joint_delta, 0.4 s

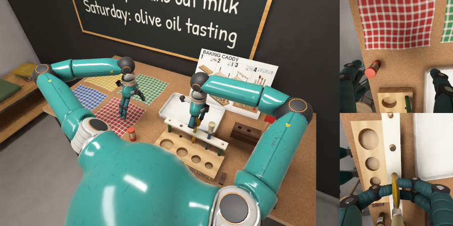R joints 124 41 -80 106 102 -85 92, 419 17 170, 7 0 -100, 100 -1 7, 4, tips 0 -13 129, 12 8 130, -12 9 130. L joints 78 102 -47 127 -76 88 43, 380 338 146, -1 0 -100, 100 -8 -1, 126, tips 0 75 145, 12 -74 147, -12 -74 147. Torso joints 416. Base. Camera -141 -183 828, 60 36 -71, 51 -86 0

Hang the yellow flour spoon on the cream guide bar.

R499499499500499500500503t500497500i500502500m500502500 B500500500
